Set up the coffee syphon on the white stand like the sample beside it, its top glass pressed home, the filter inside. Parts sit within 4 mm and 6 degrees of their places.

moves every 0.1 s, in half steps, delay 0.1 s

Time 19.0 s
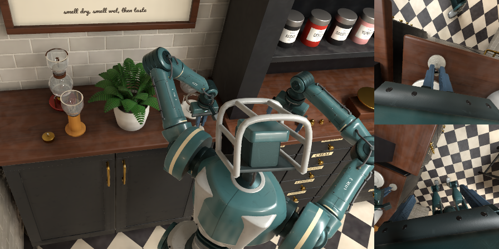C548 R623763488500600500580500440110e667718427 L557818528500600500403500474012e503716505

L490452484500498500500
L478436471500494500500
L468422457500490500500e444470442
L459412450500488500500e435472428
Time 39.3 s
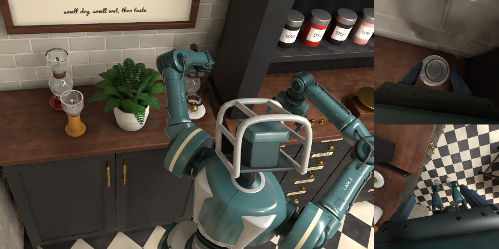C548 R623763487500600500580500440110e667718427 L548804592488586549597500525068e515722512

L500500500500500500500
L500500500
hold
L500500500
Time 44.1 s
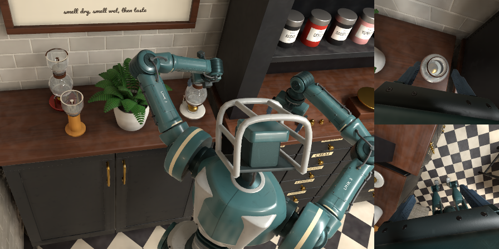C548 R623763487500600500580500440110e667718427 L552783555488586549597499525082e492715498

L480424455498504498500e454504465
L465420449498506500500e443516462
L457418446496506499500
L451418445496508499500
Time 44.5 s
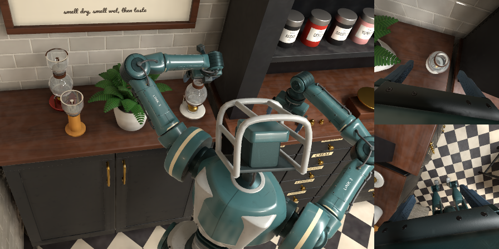C548 R623763487500600500580500440110e667718427 L548768546490586549598498522110e484716491

L447422446496508501500
L441424445496510501500
L439426445496510501500e455526457
L433432446496512501500e460508440
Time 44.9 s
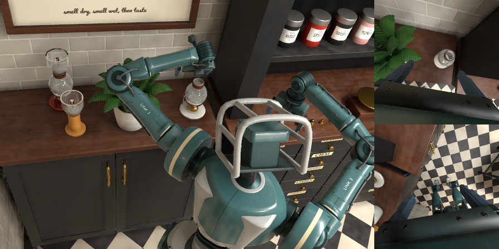C548 R623763487500600500580500440110e667718427 L537751534494587548599499515110e472723483

L429434446496512501500e460494422
L421440446496514501500e462494410
L414450448496514501500e466496398
L408462451494516501500e469500389
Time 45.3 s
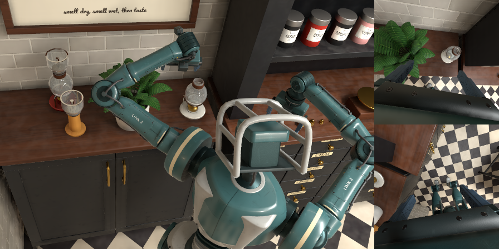C548 R623763487500600500580500440110e667718427 L522737523498588547600499506110e464724468

L404474452494518501500e475508389
L399492458494518501500e480520398
L396508463494518501500e484534415
L395524471494520501500e482554439
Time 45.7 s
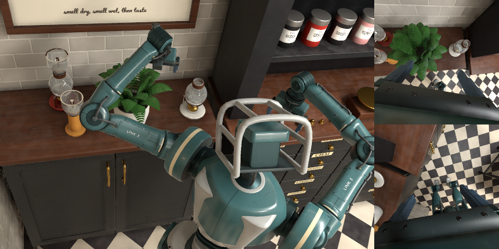C548 R623763487500600500580500440110e667718427 L502732513504590543600499493110e458726446

L398536478494522501500
L401546484494524503500
L402554490493524505500
L406558495493524505500
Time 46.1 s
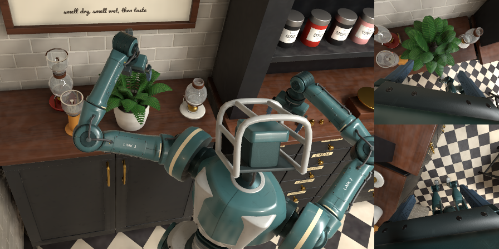C548 R623763487500600500580500440110e667718427 L481738508511592539597498477110e455739436

L408562497493526505500
L409564501491528505500e500518486
L408566505491528505500e502502486
L410566510493526507500e500504500
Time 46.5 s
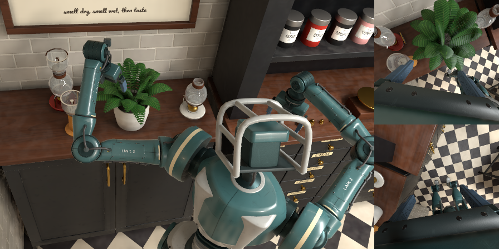C548 R623763487500600500580500440110e667718427 L461751507516593532591499458110e454747432

L409564514495526507500e498508516
L410564520493528507500e499490522
L412562522493526507500e497484536
L418556525495522505500e498484542
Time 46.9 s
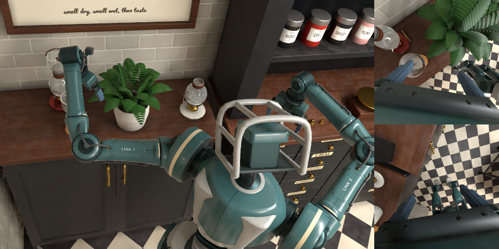C548 R623763487500600500580500440110e667719427 L443765510519595524580499441110e454747434

L428546524497518506500e500480544
L447532519497514506500e500480540
L466518513
L485506508499502504500
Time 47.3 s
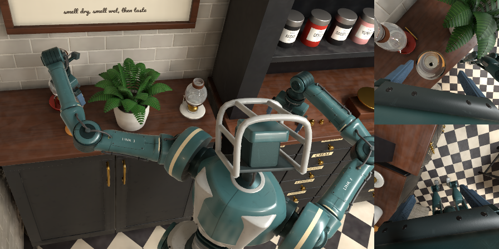C548 R623763488500600500580500440110e667718427 L428775514520596519571499430110e454744443

hold
L500500502
L500500502500500500500
hold
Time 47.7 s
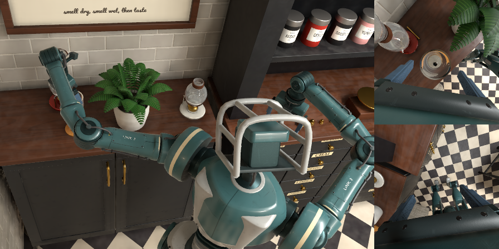C548 R623763487500600500580500440110e667718427 L426776515518597518571500429110e454743444

hold
hold
L500512502500500500493
L501526506
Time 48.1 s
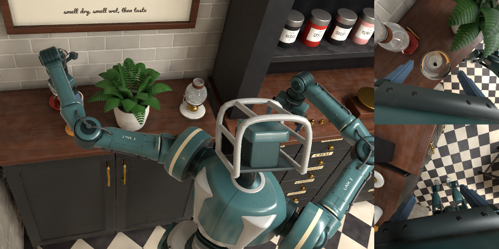C548 R623763487500600500580500440110e667718427 L426776516519597518570500429110e454743445

L503540508
L505546509500500502500
L503542506
L503534505
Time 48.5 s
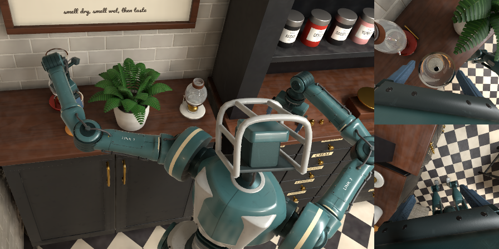C548 R623763488500600500580500440110e667718427 L426784517518597518570500429103e453746444

L502526502
L502516500
L502508500
hold
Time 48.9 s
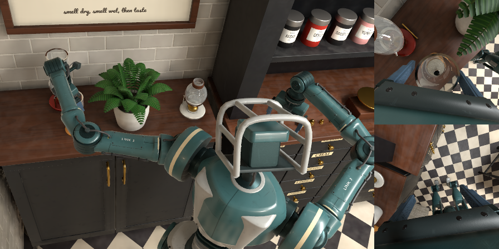C548 R623763487500600500580500440110e667718427 L427789518518597518570500429103e453748443

L500500500
L500500500500500500469
hold
hold
hold
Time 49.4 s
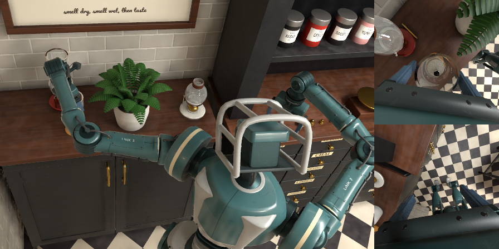C548 R623763487500600500580500440110e667718427 L427789518518597518571500429098e453749443

hold
hold
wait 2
L500484500
L500464500
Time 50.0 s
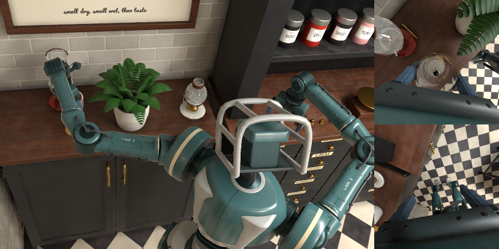C548 R623763487500600500580500440110e667718427 L427789518518597518571500429085e453749443

L500442500
L500424500e504474515
L500412500e505460521
L500410500e512442518
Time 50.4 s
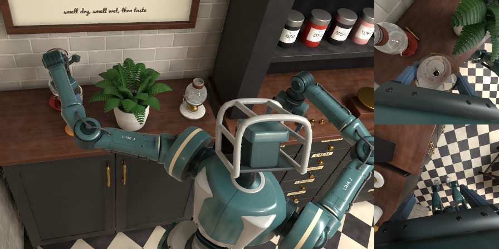C548 R623763487500600500580500440110e667718427 L427778518518597518570500429085e454744445

L504416499e514432514
L511420493e515442506
L526416486502502500500e511452495
L542410478500504498500e515460482
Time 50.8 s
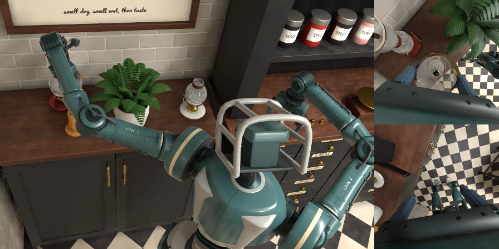C548 R623763488500600500580500440110e667718427 L428760517518597518570500429085e456732448

L556408472500504498500e514460476
L565412469500504500500e514462470
L573418468500506500500e517464466
L577424468500506498500
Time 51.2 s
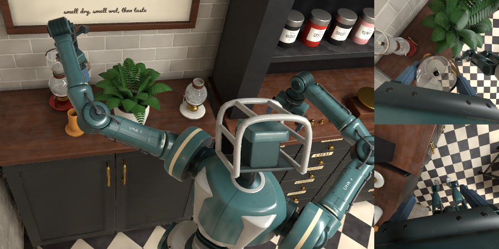C548 R623763488500600500580500440110e667718427 L439742512518597518568500427085e459723443

L585432471500506498500
L591438472500506498500
L596446475500506500500
L600452480500508500500
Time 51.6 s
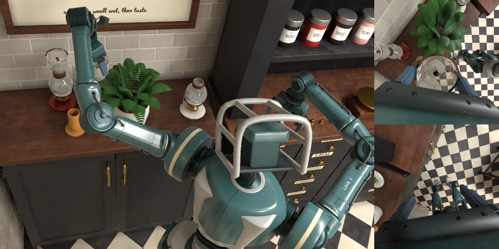C548 R623763488500600500580500440110e667718427 L456727505519597517565500424085e463716437

L607464487500508498500
L610474493500508498500e508488497
L613486502500508498500e500498514
L613496514500508498500e498498528
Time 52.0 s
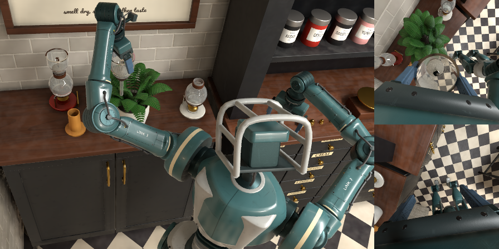C548 R623763487500600500580500440110e667718427 L479719502519597515561501421085e466712434

L611504528500508498500e503490537
L608510537500508498500e502494555
L603518547500508498500e507492564
L597522556502510498500e518482561
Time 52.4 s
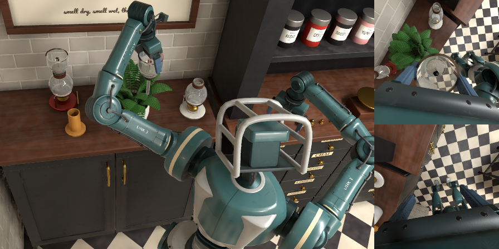C548 R623763487500600500580500440110e667718427 L502719506520597514556500417085e467710442

L592524563502510498500e528472560
L589526569500508498500e533472565
L584528576500506498500e539474568
L577530582500506498500e545476569
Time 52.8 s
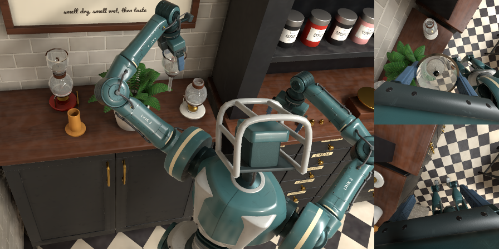C548 R623763487500600500580500440110e667718427 L521725519521597513550500414085e472704456

L573530585502508498500e551478570
L571530587502508498500e554486574
L568530588502506498500e553500582
L562530589502504498500e555506580
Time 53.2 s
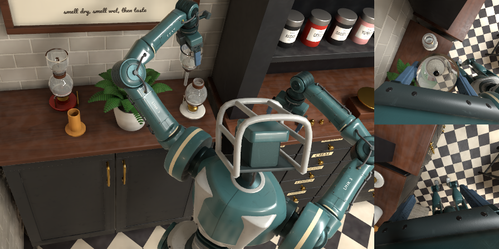C548 R623763488500600500580500440110e667718427 L536730533522597511546500411085e483699471

L555528586502504498500e561502569
L548524577502504498500
L534516557
L519510537
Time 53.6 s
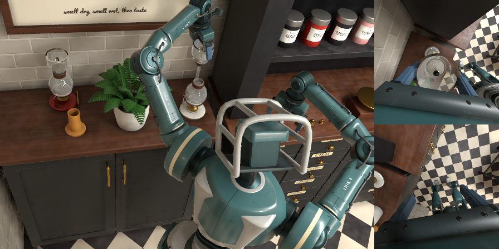C548 R623763488500600500580500440110e667718427 L550737553523597510542500409085e496700486

L506502517502500498500e506508515
hold
hold
hold
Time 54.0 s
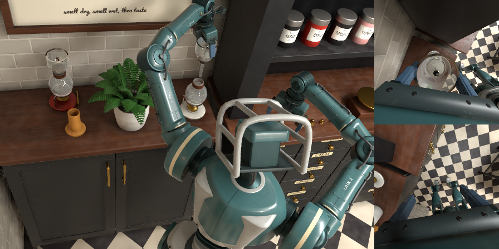C548 R623763488500600500580500440110e667718427 L553738557523597511542500409085e499701490

hold
L500516502
L499536504
L500556502
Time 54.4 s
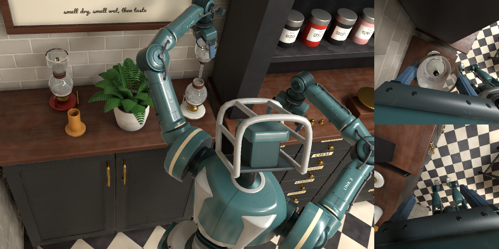C548 R623763487500600500580500440110e667718427 L552741558523597511542500409085e499701490

L500566500
L498570500
L500568500
L500566500
